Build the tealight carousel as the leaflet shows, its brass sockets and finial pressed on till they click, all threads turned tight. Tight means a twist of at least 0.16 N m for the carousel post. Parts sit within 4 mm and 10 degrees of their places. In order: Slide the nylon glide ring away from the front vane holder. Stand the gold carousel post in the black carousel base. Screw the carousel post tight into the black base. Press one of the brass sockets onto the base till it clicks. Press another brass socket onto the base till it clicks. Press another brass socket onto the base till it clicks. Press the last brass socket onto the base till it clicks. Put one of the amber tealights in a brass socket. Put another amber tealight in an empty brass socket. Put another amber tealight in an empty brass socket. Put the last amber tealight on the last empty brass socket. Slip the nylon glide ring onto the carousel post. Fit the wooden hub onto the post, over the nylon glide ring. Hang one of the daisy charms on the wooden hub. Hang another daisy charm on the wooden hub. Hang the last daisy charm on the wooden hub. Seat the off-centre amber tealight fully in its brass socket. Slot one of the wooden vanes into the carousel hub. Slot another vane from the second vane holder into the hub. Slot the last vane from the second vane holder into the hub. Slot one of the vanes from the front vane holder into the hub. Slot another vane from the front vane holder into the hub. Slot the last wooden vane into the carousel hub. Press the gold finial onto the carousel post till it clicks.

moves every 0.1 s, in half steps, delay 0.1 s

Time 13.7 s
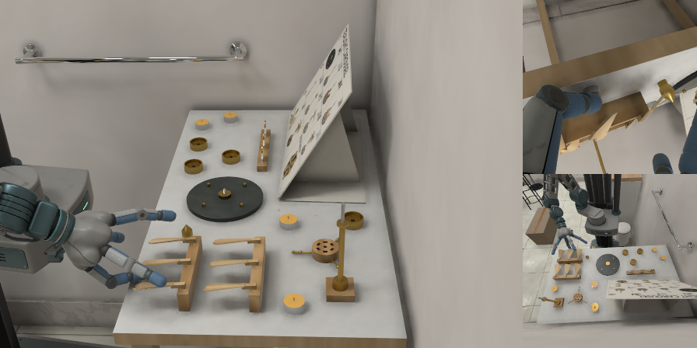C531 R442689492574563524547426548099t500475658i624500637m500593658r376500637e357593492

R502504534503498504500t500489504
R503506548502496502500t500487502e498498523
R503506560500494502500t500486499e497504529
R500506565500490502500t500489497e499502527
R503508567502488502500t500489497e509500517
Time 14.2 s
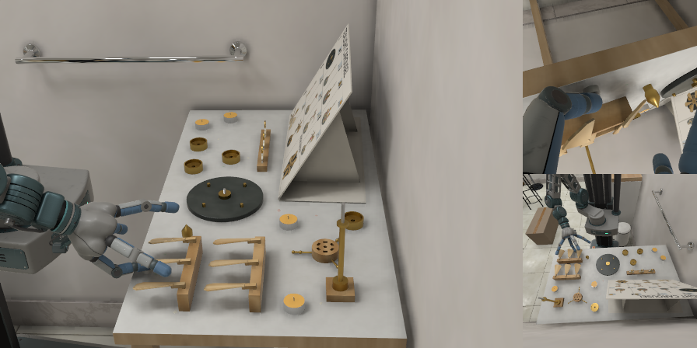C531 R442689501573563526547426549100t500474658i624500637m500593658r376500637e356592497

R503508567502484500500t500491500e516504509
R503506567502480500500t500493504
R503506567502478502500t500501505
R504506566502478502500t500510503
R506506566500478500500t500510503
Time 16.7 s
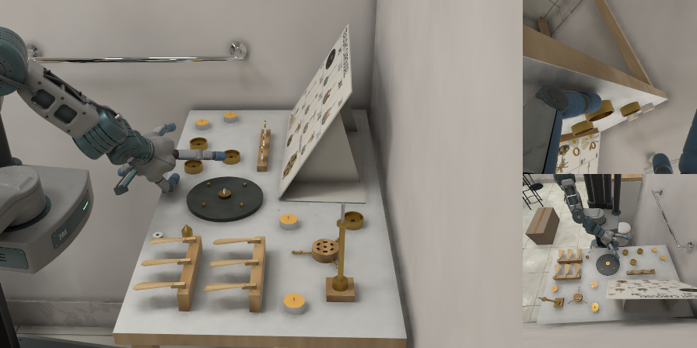C531 R444690582525564573492426567100t500474658i624500637m500593658r376500637e389597511

R501498504
hold
hold
R502474491490500502500
R506446478479500506500
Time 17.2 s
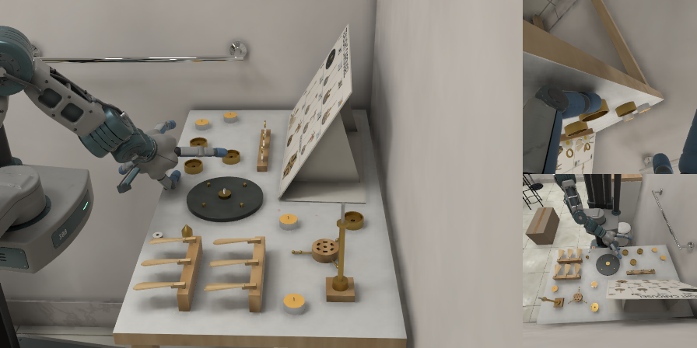C531 R444690584523563574490426567100t500474658i624500637m500593658r376500637e390597512

R512432467471500510500
R516432456468502512500
R521436449466502513500
R522438443466504513500
R525444440466504513500
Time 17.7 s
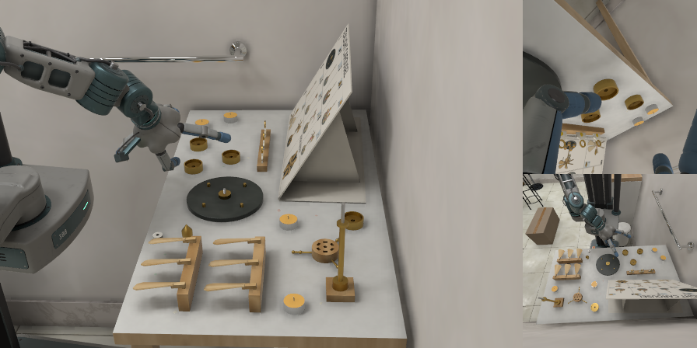C531 R447675574518581556496443582100t500474658i624500638m500593658r376500637e381590508

R525448438466504515500
R526454436466504515500
R528456434466504513500
R530458433465504511500
R530460431465504511500
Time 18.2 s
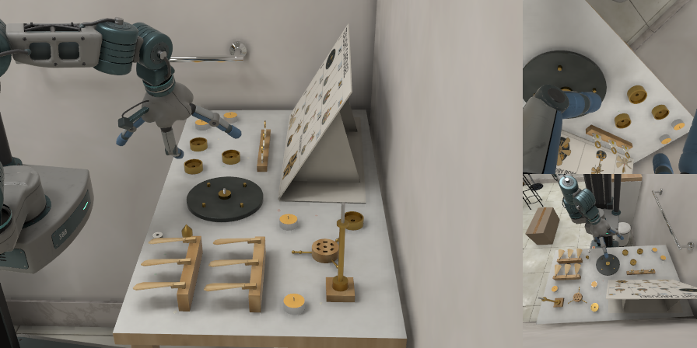C531 R453662557509595530505470595100t500474658i624500638m500593658r376500637e385589507

R530464433466506513500
R529468438467506510500
R524476453475504507500
R510482470485502505500
R503490485e505510513
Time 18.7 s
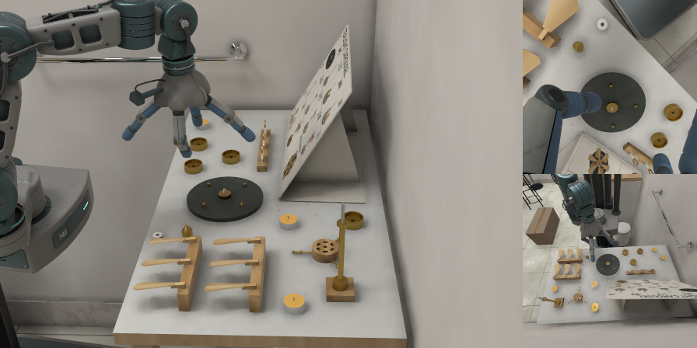C531 R461653540501600503510497599100t500474658i624500638m500593658r376500637e394590510

R499496496496500501500
R498500500
hold
hold
hold
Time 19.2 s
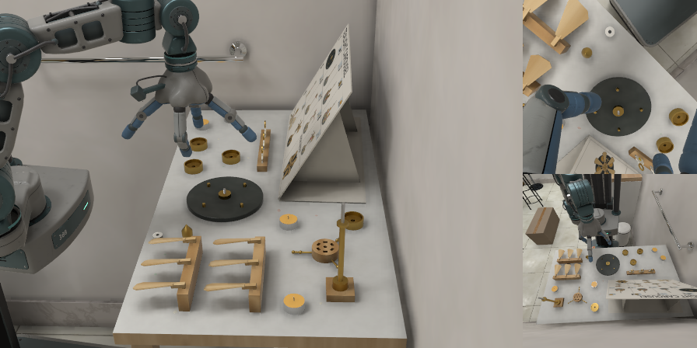C531 R461652538500600500510500599100t500474658i624500638m500593658r376500637e394591512

R500498500
R500490500e502490500
R500474500e502476502
R500458500e500464500
R500452500e500462502
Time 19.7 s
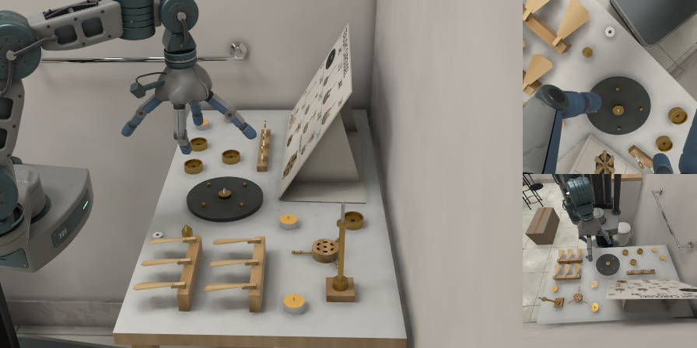C531 R461650538500600500510500599100t500474658i624500638m500593658r376500637e394589512

R500456500e500460502
R500464500e500458500
R500478500e500464498
hold
hold
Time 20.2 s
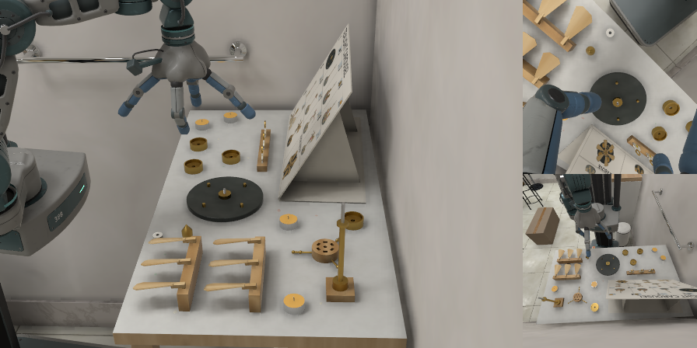C531 R461639538500600500510500599100t500474658i624500638m500593658r376500637e394579512

hold
hold
hold
B500500499
B504500491
B511500475
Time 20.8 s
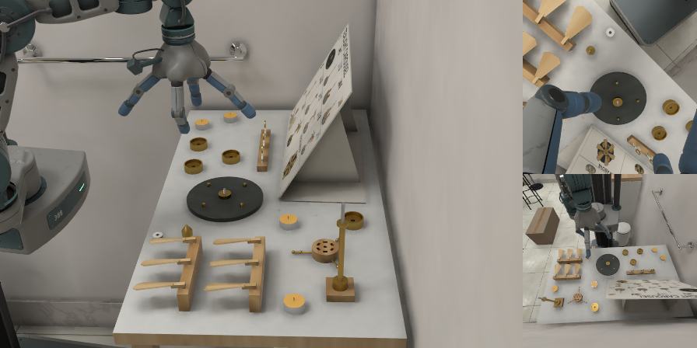C531 R461639538500600500511500599100t500474658i624500638m500593658r376500637e394579512

R502502498 B519499457
B525499444
B529498437
R499498498 B530498434
B529498436
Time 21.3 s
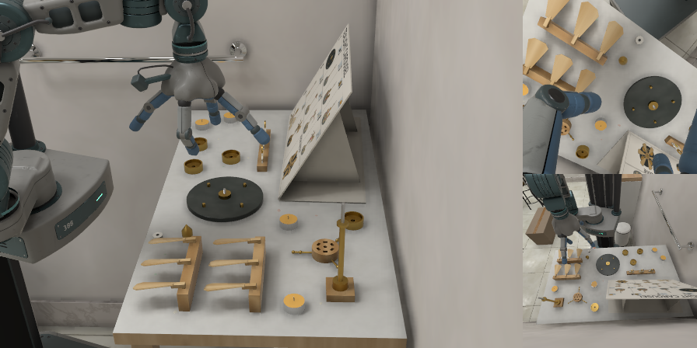C531 R469639513500600500529500596100t500474658i624500638m500593658r376500637e398578502

B526499445
B521499457
R501500502 B514500471
hold
R500500504
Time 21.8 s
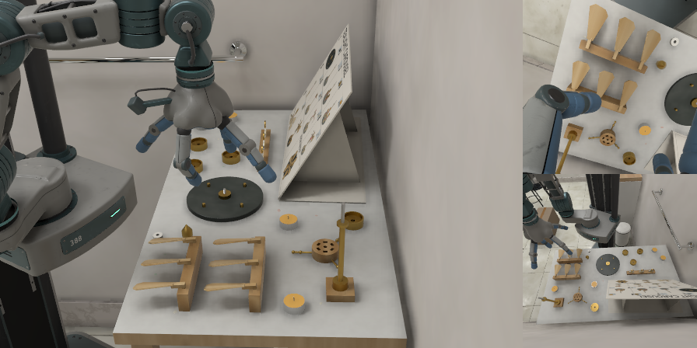C531 R473639490500600500545500589100t500474658i624500638m500593658r376500637e401578489

hold
hold
hold
hold
E502501
E519505
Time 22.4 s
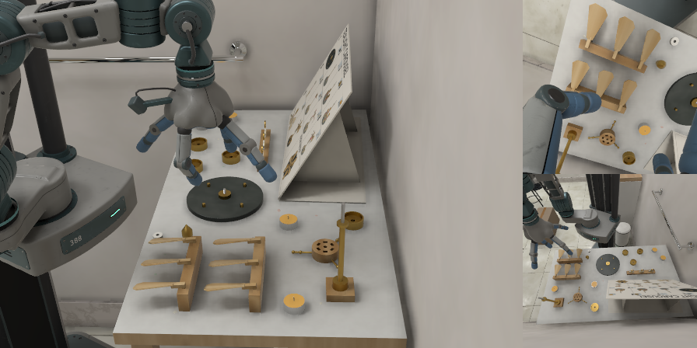C531 R473639491500600500544500590100t500474658i624500638m500593658r376500637e401579489

E548512
E579519
E600524
E601525
E582520
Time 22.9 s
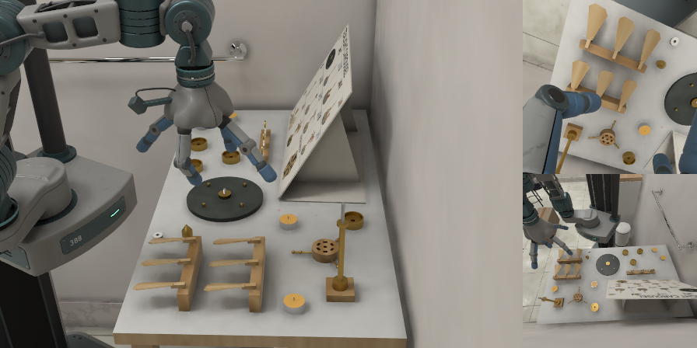C531 R473639491500600500544500590100t500474658i624500638m500593658r376500637e401578489

hold
hold
hold
hold
hold
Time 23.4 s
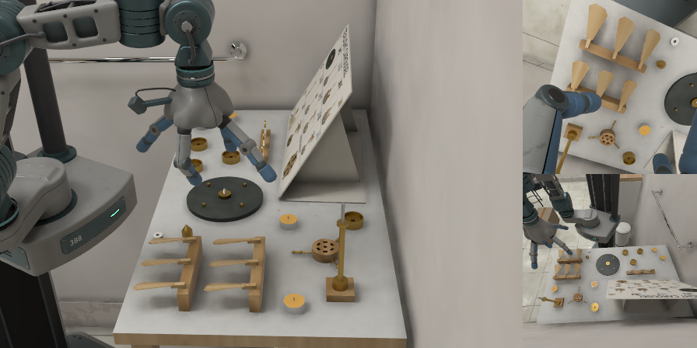C531 R473639491500600500544500590100t500474658i624500638m500593658r376500637e401578489

hold
hold
R532500493t500497500i463500520m500492500r537500520
R566500487502502500500i458500520m500488500r542500520
R592502480502504500500i461500517m500489500r539500517
R600502478500504500500i476500506m500489500r524500506
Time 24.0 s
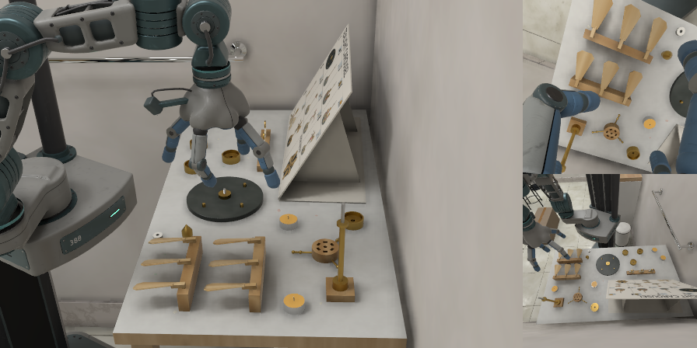C531 R482639489500600500545500589094t500471658i594500655m500585658r406500655e408580488

R602500478500504500500i485500501m500489499r515500501
R606500480500506498500i487500500m500489499r513500500
R606500478500506498500i488500500m500489500r512500500e604502512
R604500476i488500500m500488500r512500500e604494522
R606502482498504498500i488500500m500487500r512500500e606512522
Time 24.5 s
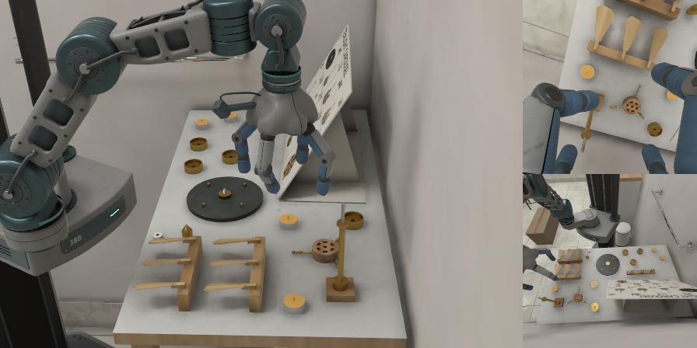C531 R509639483499600501549500587080t500471658i570500657m500570657r430500657e436587488

R600504480i488500500m500488500r512500500e608538516
R582500480498504498500i488500500m500488500r512500500e596548510
R564500483i488500500m500488500r512500500
R534500491498502498500i488500500m500488500r512500500
R512500496i488500500m500488500r512500500
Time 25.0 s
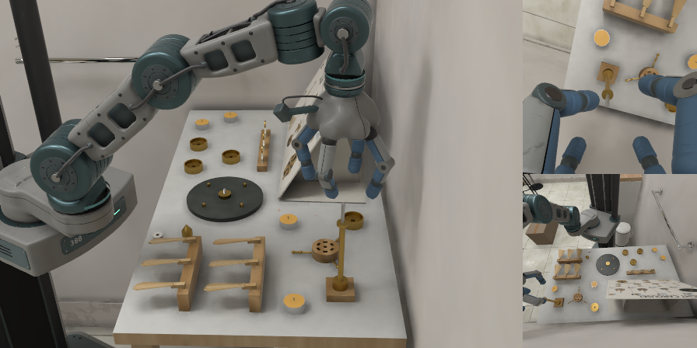C531 R530639479499600501551500586062t500471658i553500657m500552658r447500657e463596493

Ri488500500m500488500r512500500
Ri488500500m500488500r512500500
Ri488500500m500488500r512500500
Ri488500500m500490500r512500500
Rt500507497i490500497m500490497r510500497
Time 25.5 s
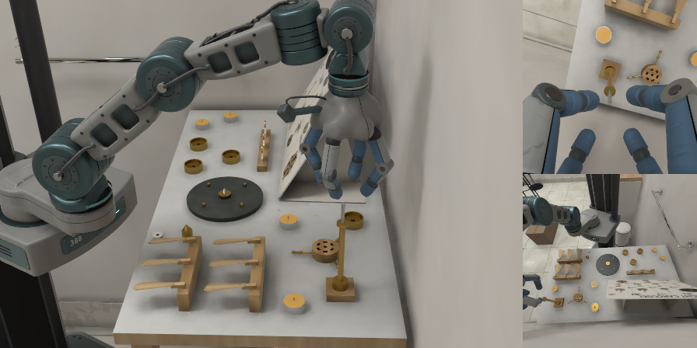C531 R531639479500600500552500586045t500471658i536500658m500535658r464500658e464597493

R500508500t500502500i495500500m500494500r505500500
R498534500t500502499i496500499m500496499r504500499
R494560498t500508496i485500494m500485494r515500494
R496574498t500499500i500500501m500500501r500500501
R498570500t500507498i490500496m500489496r510500496e486490498
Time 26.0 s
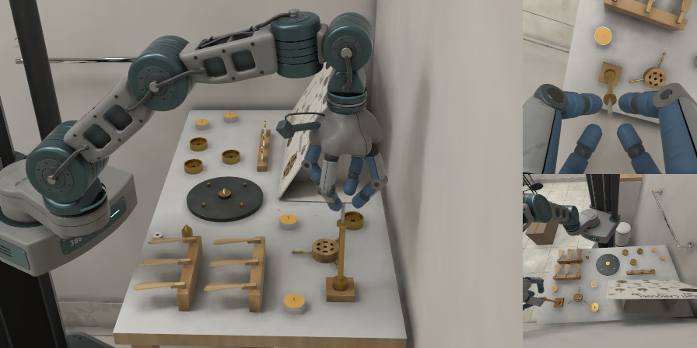C531 R530648478500600500552500586025t500478655i523500654m500522655r477500654e461596492

R500558502t500496502i504500502m500504502r496500502e492488504
R500538502t500496502i504500502m500505502r496500502e496492502
R500518500
hold
hold
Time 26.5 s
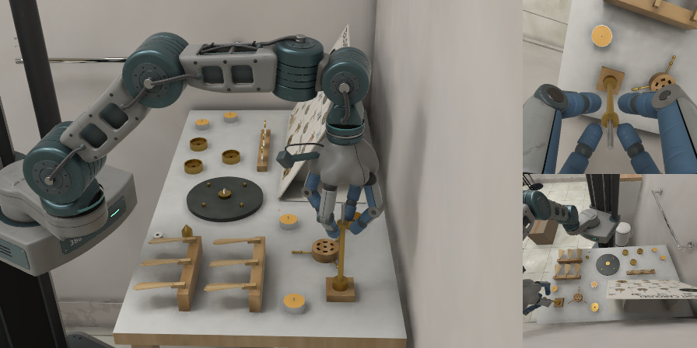C531 R530659478500600500552500586033t500473657i526500657m500526657r474500657e459595491

hold
R500498498
R500496498
R500496500
hold
hold
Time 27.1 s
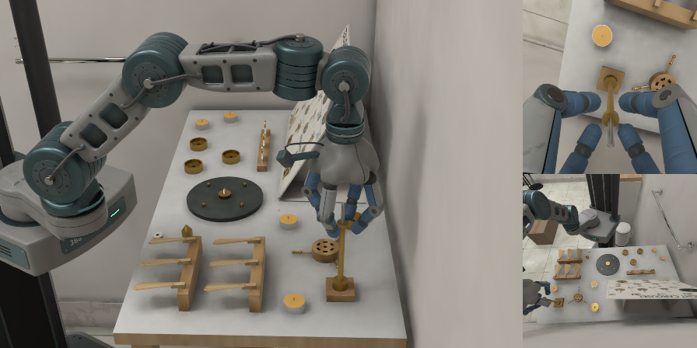C531 R530659478500600500552500586035t500473657i527500657m500527657r473500657e459595491

hold
Rt500505500i496500500m500496500r504500500
hold
Rt500505500m500496500
Rt500505500i496500500m500496500r504500500
Rt500505500i496500500m500496500r504500500
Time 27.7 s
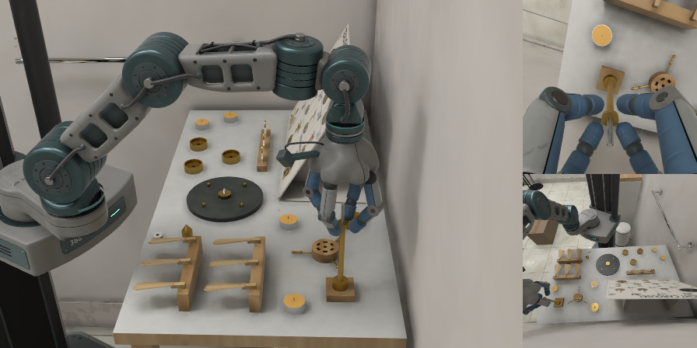C531 R530658478500600500552500586026t500478657i524500657m500523657r476500657e459595491

Rt500505500i496500500m500496500r504500500
Rt500505500i496500500m500496500r504500500
Rt500505500i496500500m500496500r504500500
Rt500501500i496500500m500501500r504500500
Rt500499499i496500500r499500500
R500500500t500502499i501500500m500498499r501500499
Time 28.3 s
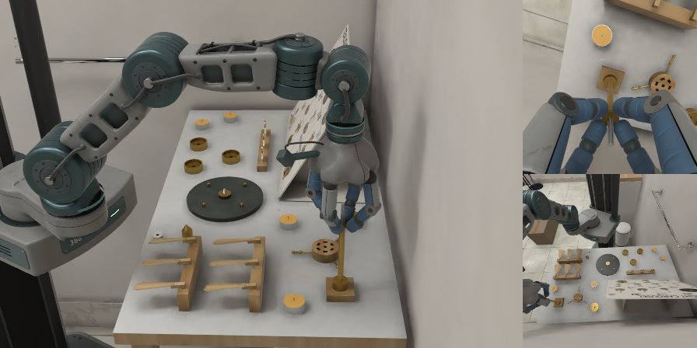C531 R530658478500600500552500586017t500484658i518500657m500520658r481500658e459595491

Rt500513494i485500492m500481491r517500491
Rt500523488i471500481m500468481r532500481
Ri470500481m500468481r531500481
Rt500520488r529500482
Ri472500482m500469480
R500500500
Ri473500482
R500486500
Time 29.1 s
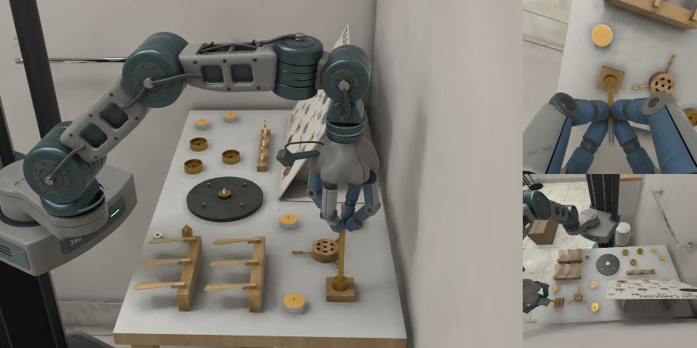C531 R530658478500600500552500586013t500487657i515500656m500519657r483500657e459595491

R500460500
R494454506500496502500t500513492i481500487m500478486r521500486
R488460518500492500500i480500486m500477485r522500485
R475472538500482500500t500514491i478500485m500476484r523500484
R461476559500472500500t500515490i477500484m500475483r524500483
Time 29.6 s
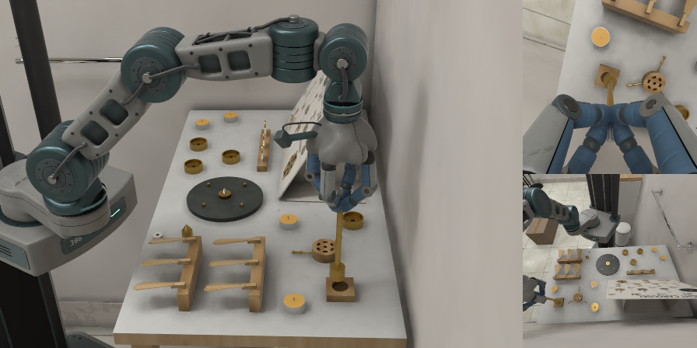C531 R529650481500600500548500588001t500492654i509500653m500511654r489500654e459593493

R451478573500464500500t500516490i476500483m500474482r525500482
R446480577500462502500t500517489i476500482m500473481r526500481
R447484575500462502500i475500481m500472480r527500480
R447486575500462502500t500518488i474500480m500471479r528500479
R447488573500462500500t500519487i473500479m500471478r529500478
